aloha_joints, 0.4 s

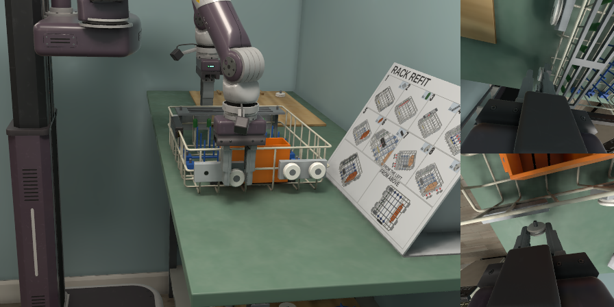R joints 58 54 38 46 0 41 -149, 318 -608 60, 0 0 -100, 100 1 0, 34. L joints -52 61 -9 106 -1 23 54, 323 -143 103, 0 1 -100, 3 -100 -1, 20. Torso joints 875. Base. Camera 93 -1662 459, 19 93 -31, 98 -18 4
[-0.901, 1.070, -0.162, 1.842, -0.010, 0.394, 0.936, 0.21, 1.018, 0.950, 0.671, 0.808, -0.002, 0.710, -2.600, 0.37, 0.875, 0.000, 0.000, 0.000]

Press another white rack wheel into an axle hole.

[-0.902, 1.071, -0.162, 1.840, -0.010, 0.396, 0.937, 0.21, 1.016, 0.953, 0.674, 0.808, -0.001, 0.703, -2.600, 0.26, 0.875, 0.000, 0.000, 0.000]
